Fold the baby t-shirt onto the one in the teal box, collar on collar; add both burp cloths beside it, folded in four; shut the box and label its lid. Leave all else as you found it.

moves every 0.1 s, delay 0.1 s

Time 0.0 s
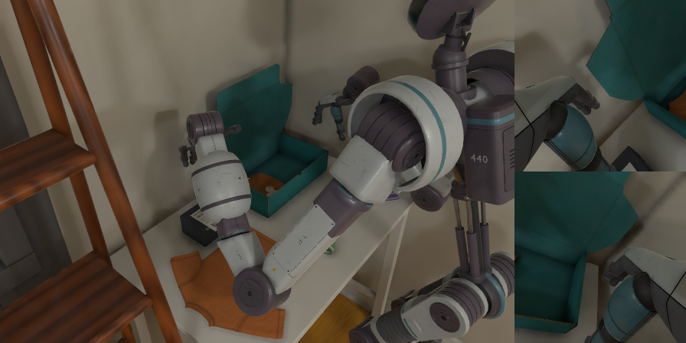C536 R563706600500600500445500584119t521486652i530630654m506630655e646733540 L450702529500600499556499417119t521513652i530370654m506370654e499717424

hold
B496502502
B487508508
B474516517
B462524524
B453529529
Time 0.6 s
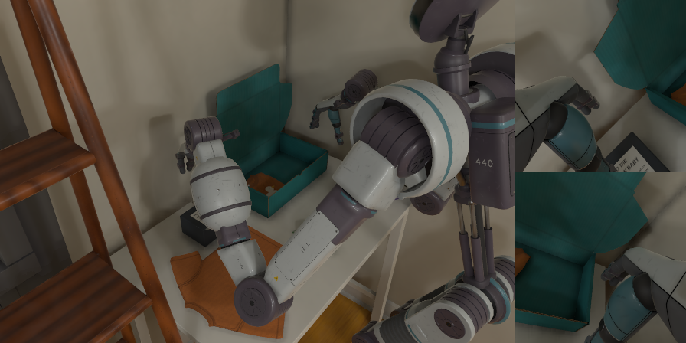C536 R559707591500600499442501582119t521486652i530630654m506630655e644733535 L448703517500600498558499419119t521513652i530370654m506370654e500717416

B450530531
B451529531
B456526528
B464521522
B476515515
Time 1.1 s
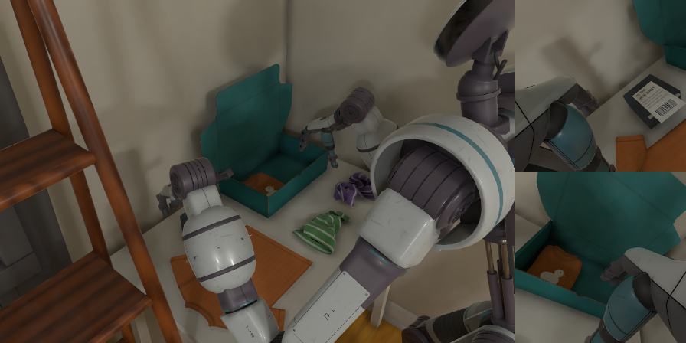C536 R547706553500600500434500575119t521486652i530630654m506630655e638733508 L445702467500600500567500426119t521514652i530370654m506370654e508717374

B490507507
hold
B501499500
B499500501
B497502502
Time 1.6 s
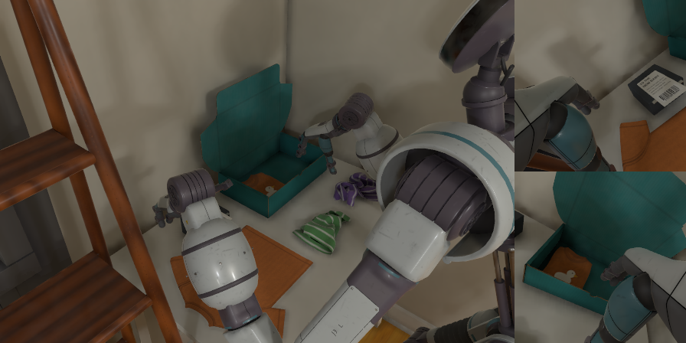C536 R545707548500600499433501574119t521486652i530630654m506630655e637733501 L445703460500600499568499427119t521514652i530370654m506370654e511717363

B495503503
B494504503
B494504503
B494504504
B493504505
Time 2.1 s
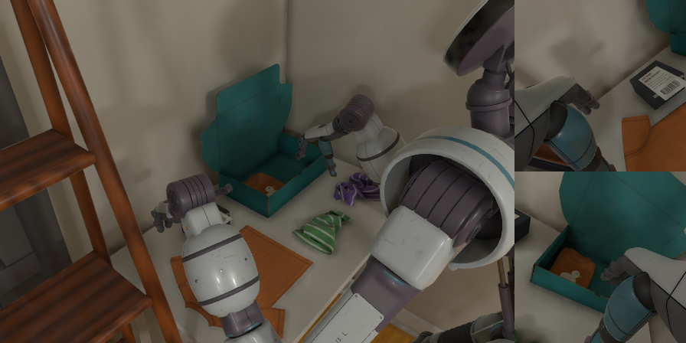C536 R544706543500600500432500573119t521486652i530630654m506630655e636733499 L445703454500600499569499428119t521514652i530370654m506370654e512717360

B493505505
B492505505
B492505505
B491506505
B491506506
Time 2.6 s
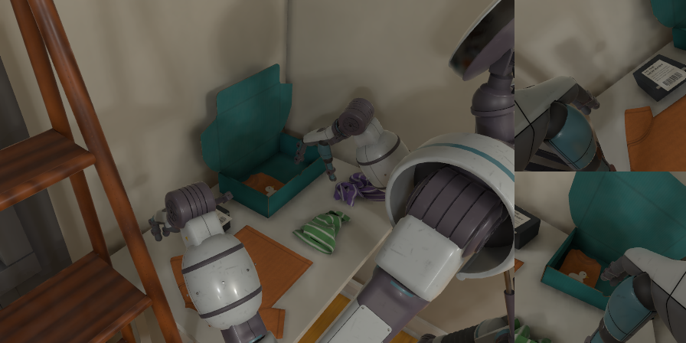C536 R543706536500600500430500572119t521486652i530630654m506630655e636733493 L446702445500600499570499429119t521514652i530370654m506370654e514717351

B491506506
B491506506
B491506506
B491505506
B491505506
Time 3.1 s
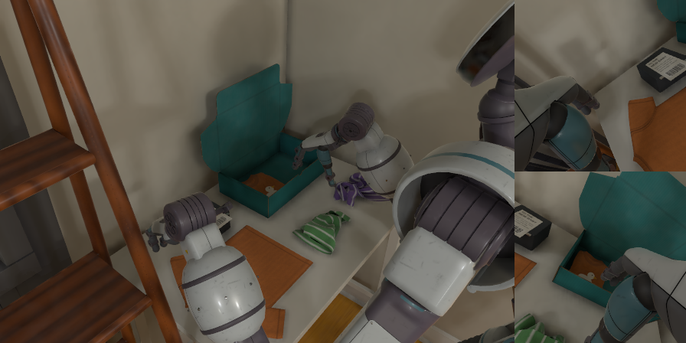C536 R541706529500600500429500570119t521486652i530630654m506630655e635733489 L446702436500600499572499430119t521514652i530370654m506370654e516717345

B491506505
B491506505
B492505505
B492504505
B493504505
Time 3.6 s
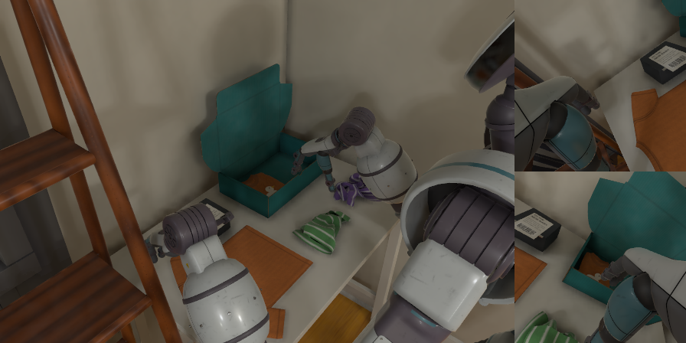C536 R540706522500600500427500569119t521486652i530630654m506630655e635733484 L447702427500600500573499432119t521514652i530370654m506370654e518717337

B494504504
B495504503
B495503503
B496503503
B497502502
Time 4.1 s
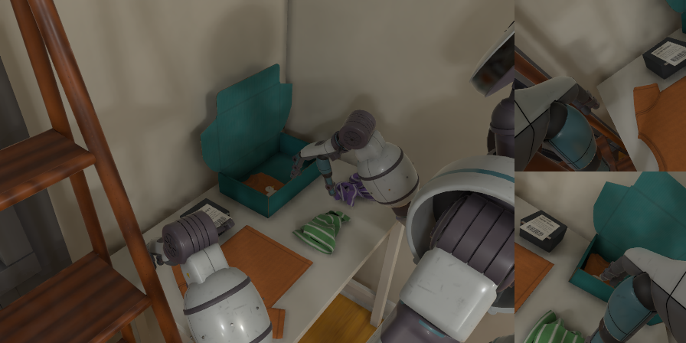C536 R539706517500600500426500568119t521486652i530630654m506630655e635733480 L447703421500600500574499433119t521514652i530370654m506370654e520717332

B498501501
hold
B499501501
hold
hold
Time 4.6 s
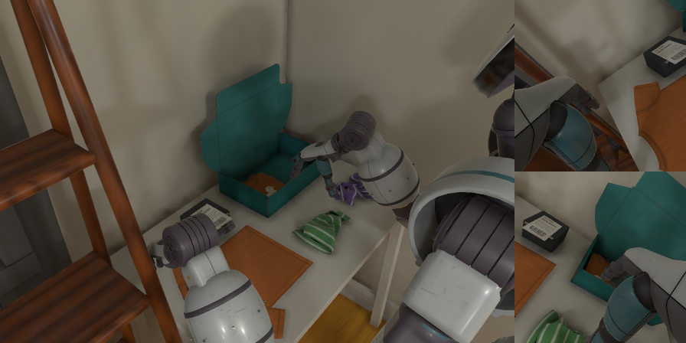C536 R539706516500600500426500567119t521486652i530630654m506630655e634733479 L447702420500600499574499433119t521514652i530370654m506370654e521717330

B499500500
B498501501
hold
B498502502
B497502502
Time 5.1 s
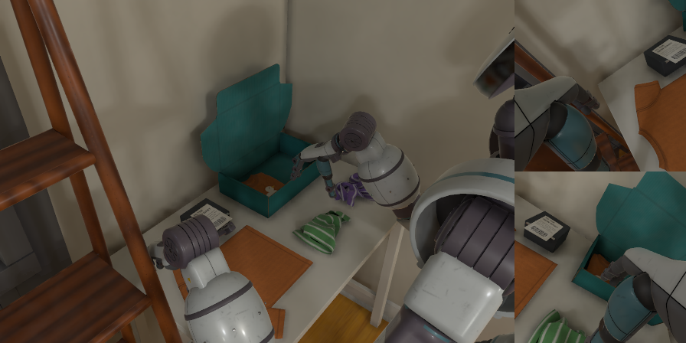C536 R539706515500600500426500567119t521486652i530630654m506630655e634733478 L448702418500600499575499433119t521514652i530370654m506370654e521717329

B496502502
B497502502
B497502502
B496502502
B496503503
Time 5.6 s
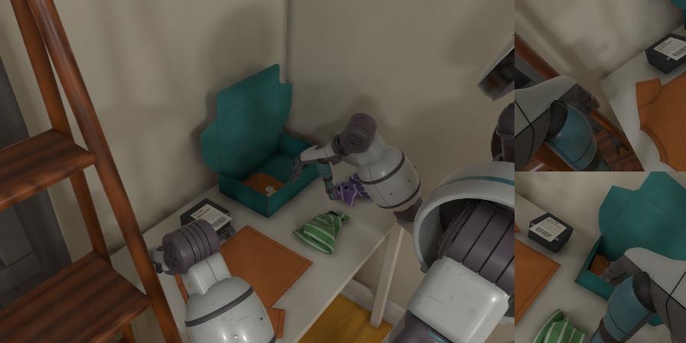C536 R539706512500600500425500567119t521486652i530630654m506630655e634733476 L448702415500600499575499434119t521514652i530370654m506370654e522717327

B496503503
B495503503
B495503503
B495503503
B496503503
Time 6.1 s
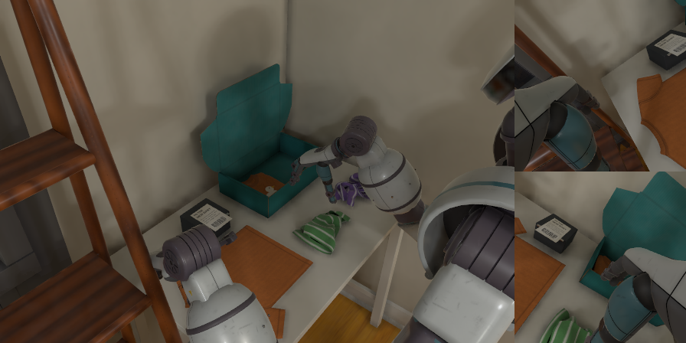C536 R538706508500600500425500566119t521486652i530630654m506630655e634733473 L449702410500600498575499434119t521514652i530370654m506370654e524717322

B496503503
L499500498501500500500 B503497498
L499500497 B509492493
B510492493
hold
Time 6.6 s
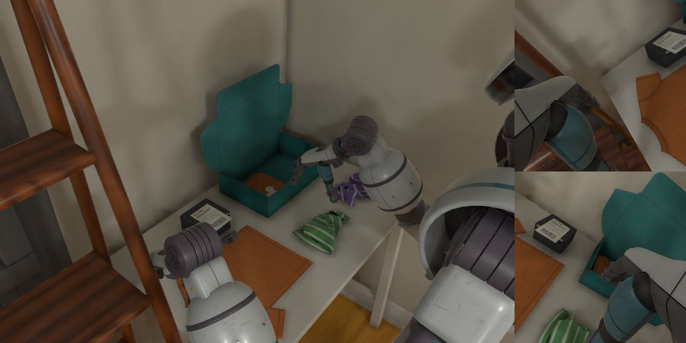C536 R539706511500600500425500567119t521486652i530630654m506630655e635733476 L449702414500600497574498433119t521514652i530370654m506370654e522717325

hold
hold
hold
hold
hold
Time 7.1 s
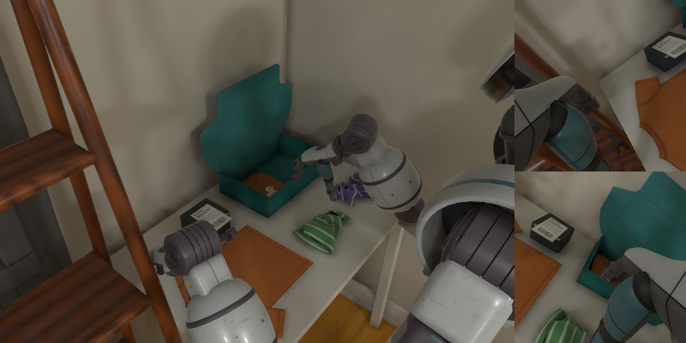C536 R539706511500600500425500567119t521486652i530630654m506630655e635733476 L449702414500600499575499433119t521514652i530370654m506370654e523717326

hold
hold
hold
hold
hold
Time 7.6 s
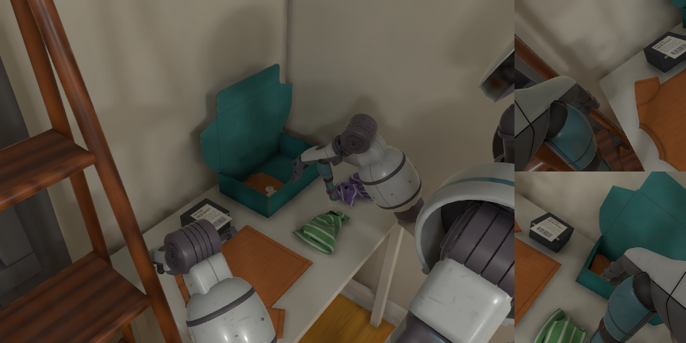C536 R539706512500600500425500567119t521486652i530630654m506630655e635733476 L449702415500600498575499433119t521514652i530370654m506370654e523717326

hold
hold
hold
R494500496t500501500i500499500m500498500e501497509 L502501506t500499500i500501500m500502500
R486501492t500505501i500497501e500494519 L505503513t500495501i500503501
R478503489500501500500t500501500m500499500e497490527 L507506521t500499500m500501500
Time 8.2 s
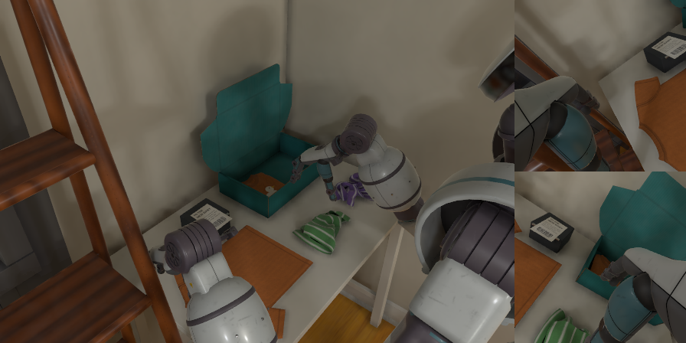C536 R538706511500600500425500567119t521487652i530629654m506630654e635733477 L449703416500600498575499433119t521513652i530371654m506370654e522717327

R473504486t500502501i500495501m500496500e494488530 L508508526501499500500t500498501i500505501m500504500
R471504485500501501500t500504501i500495500m500495500e492485530 L508508529t500496501i500505500m500505500
R471505486500502501500t500507501i500496500m500495500e488488520 L507508528t500493501i500504500m500505500
R473505487i500497499m500495500e486489514 L505509527i500503499m500505500
R474506488499501501500t500504500i500496500m500495500e485490512 L504510527501499500500t500496500i500504500m500505500
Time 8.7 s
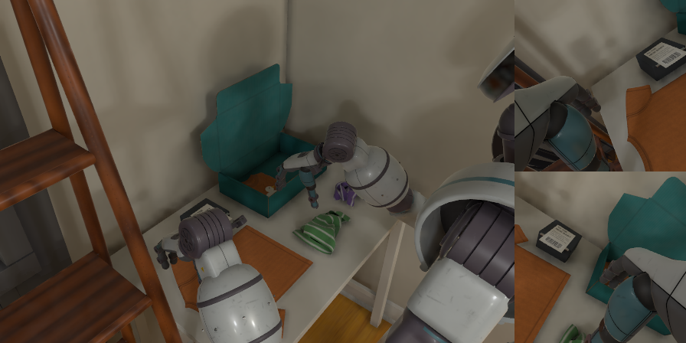C536 R523709504501600501428500569107t522495654i530621655m506623654e630726492 L454707430500600499575499434107t522505654i530379655m506377654e523720337

R475506491499501501500t500503500i500495500m500495500e486492508 L502510526t500497500i500505500m500505500
R476507494t500505500i500494500m500495500e486493507 L501510526501499500500t500495500i500506500m500505500
R478506496500501501500i500495500m500495500e488493505 L499509524i500505500m500505500
R480508498500502500500t500504500i500495500m500495500e490492507 L498511523t500496500i500505500m500505500
R481508500500502501500t500503500i500495500m500495500e491493505 L496510523i500505500m500505500
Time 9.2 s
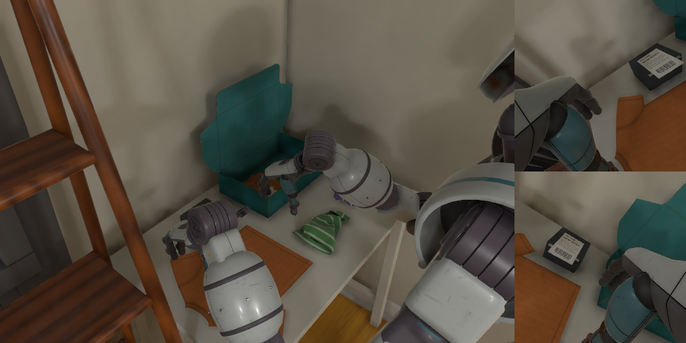C536 R511712501500600500429500570094t522501654i530614655m506616654e624722496 L455712443500600499576500435094t522499654i530386655m506384654e523722345

R482509502500502501500t500504500i500495500m500495500e492496502 L494511523t500496500i500505500m500505500
R482510503500502501500t500507500i500495500m500495500e492494506 L491512524t500493499i500505500m500505500
R482510503500502500500t500509500i500495500m500495500e492490513 L489511525t500491499i500505500m500505500
R483512505500502500500t500509500i500495500m500495500e493492509 L488511525t500491500i500505500m500505500
R483512505500502501500t500503499i500495500m500494500e493496502 L488512525501499500500t500496500i500505500m500506500
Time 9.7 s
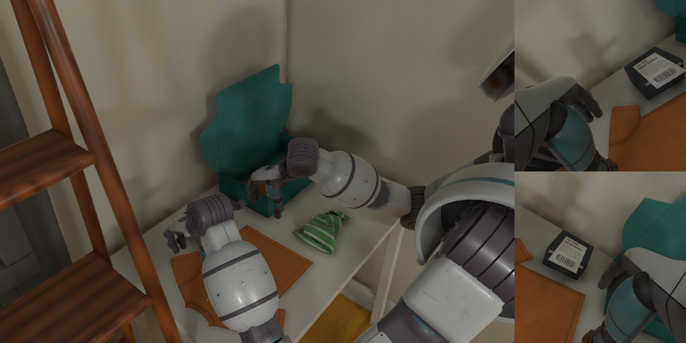C536 R502717502500600500432500573077t522509654i530606655m506608654e619718500 L451717456500600499576500435077t522490653i530394655m506392654e521722354

R483513505499502501500t500502499i500495500m500495500e494494505 L487513524t500496500i500505500m500505500
R484514505500502501500t500503500i500495500m500495500e495490512 L486514522t500497500i500505500m500505500
R486515507500502500500t500504500i500495500m500495500e496492509 L486515521t499496500i500505500m500505500
R488517506500502500500t500506500i500495500m500495500e497498501 L487516519t500496500i500505500m500505500
R489517506500502501500i500495500m500495500 L487517515t500496500i500505500m500505500
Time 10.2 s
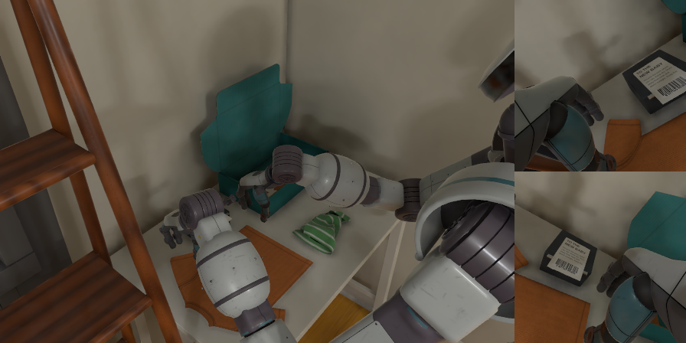C536 R493725506501600500435501576061t522516653i530597655m506599654e615714504 L444725470501600500576499436060t521483653i530403655m506401654e519721366

R491519506t500505500i500495500m500495500 L489519512t500496500i500505500m500505500
R493522505i500495500m500495500 L490522511t500496500i500505500m500505500
R494524505t500504500i500495500m500495500 L490523510t500496500i500505500m500505500
R495521504t500504500m500495500 L492521507t500496500m500505500
R497515503t499504500 L494515504t500496500
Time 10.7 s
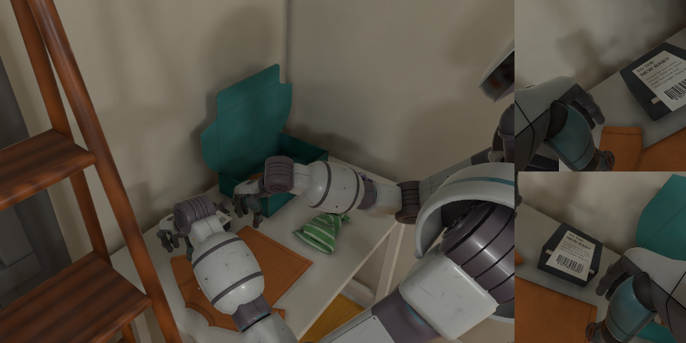C536 R489735508500600500436500577048t522522653i529590655m506591654e615716502 L439735476501600500576499435048t522477653i529410655m506409654e519721369

R499508501t499504500 L498508502t500496500
Rt500505499i500496499m500498499 Lt500495499i500504499m500502499
Rt501510498i500493499m500496499 Lt499500500i501500500m499500500
Rt500499500i500501500m499500500 Lt499500500i500499500
R500501500t500497501m500502501 L499501500
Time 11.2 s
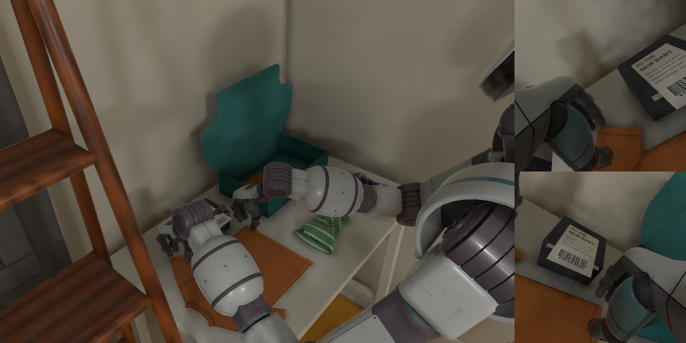C536 R488739509500600500436500577035t522531652i529584654m506586654e616716501 L438739477500600500576500435038t522472653i530414654m506413654e520721370

R500505500 L499505501
R500510500 L499510501
R500513500 L500513502
R499512500 L500512502
R500508500 L500508501
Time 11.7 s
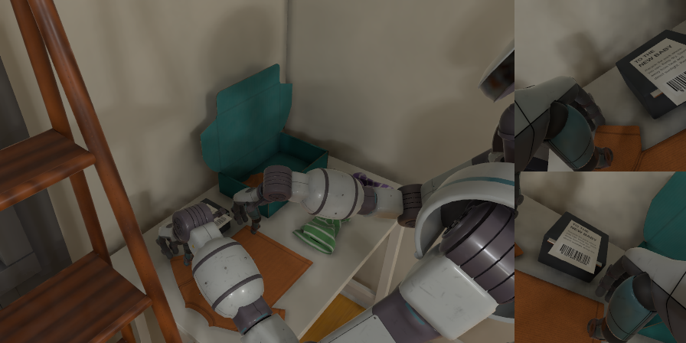C536 R488743509500600500436500577040t522528653i529588654m506588655e617717500 L437743477500600500576500435040t521473653i529412654m505412654e521722370

R500503500e501499503
L500500500
hold
hold
hold
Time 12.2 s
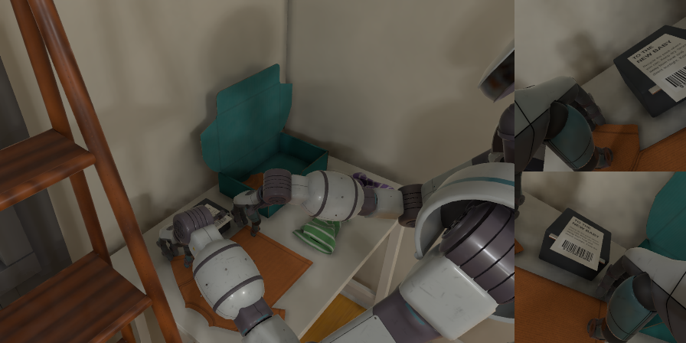C536 R488745509500600500436500577040t522528653i529588654m506588655e617717500 L437745478500600500576500435040t521473653i529412654m505412654e521722370

R500501500 L500501500
R500502500 L500502500
L500502500
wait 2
R500501500 L500502500
R500502500
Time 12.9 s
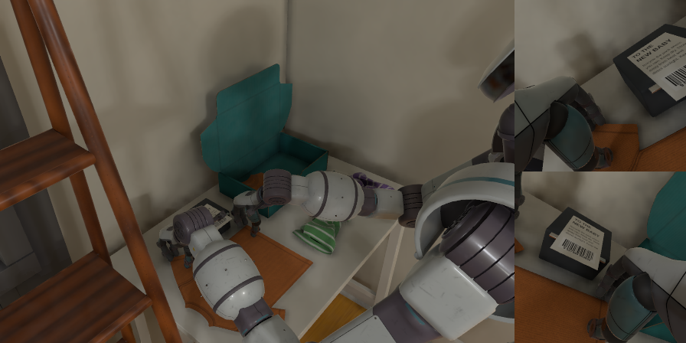C536 R488745509500600500436500577040t522528653i529588654m506588655e617717500 L437745478500600500576500435040t521473653i529412654m505412654e522722370

R500502500 L500502500
Lt501500500
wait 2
R500501500
R500502500 Lm501500500
R500502500 Lt501500501
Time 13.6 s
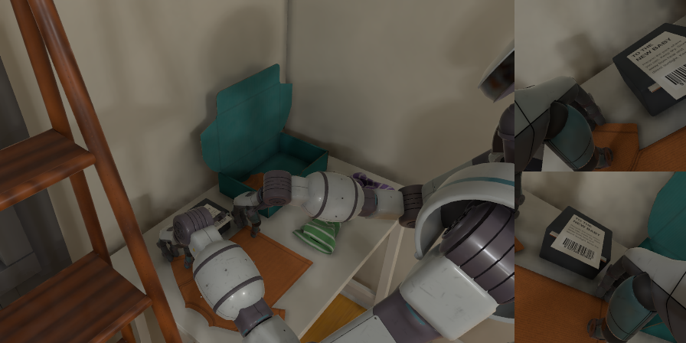C536 R488746509500600500436500577040t522528653i529588654m506588655e618718500 L437746478500600500576500435040t521472653i529412654m506412654e522722370

hold
Lm500499500
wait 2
R500502500
Lt501500500
R500502500
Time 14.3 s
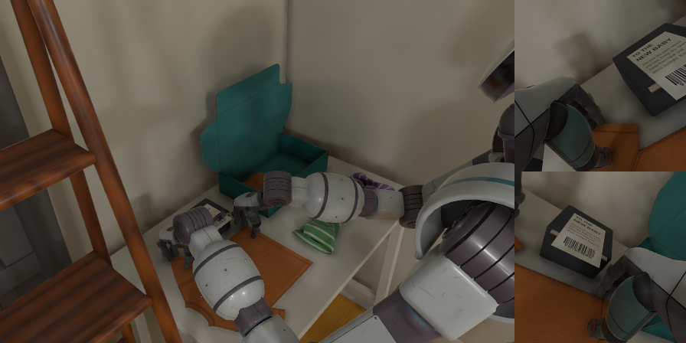C536 R488747509500600500436500577040t522528653i529588654m506588655e618718500 L437746478500600500576500435040t521472654i529412654m506411654e521722370

hold
hold
hold
Lt501500499
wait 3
R500501500501500501500i500501500 L501501500501500502500t500501500i500499500
R500501500502500502500t500508499i500496500m500497499 L501501500502500503500t501491499i500506499m500503499
R500501500502500502500t501519496i500489498m500494498 L501502500502500502500t502479496i500513497m500507498
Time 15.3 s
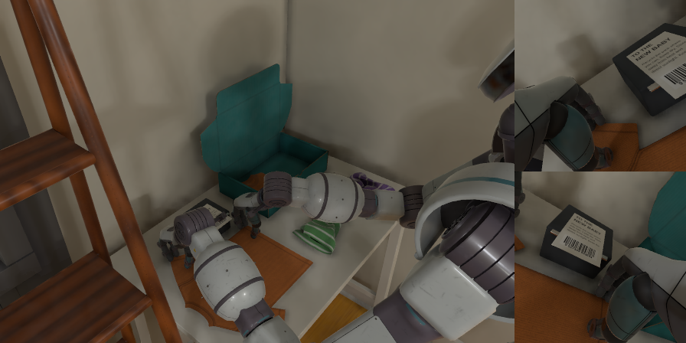C536 R488747509499600501436499577040t521528653i529588654m506588655e618718500 L437746478498600501576502435040t521472653i529412654m506411654e522723369

Rt503529492i500482496m500490497 Lt503469491i500520495m500510497
Rt502524493i500485496m500491498 Lt502475492i500516496m500510498
Rt501509497i500493498 Lt500490497i500507498
Rt498479507i500511504m500504503 Lt500501502i500502501m500502501
Lt499505503i500500501
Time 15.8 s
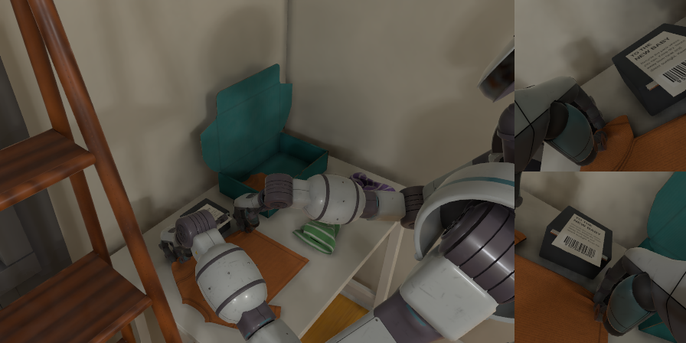C536 R488747509498600502436497577000t523554647i529572651m506577652e619718500 L438746478498600502576503435001t523447647i530428651m506424651e523723368

Rt498485505i500507503m500503502 Lt499506503i500500501m500499501
Rt499495501 L499500500t499507502i500497501m500499501
Lt499510503i500494502m500497502
Rt500497500 Lt499512503i500492502m500496502
Lt499511502
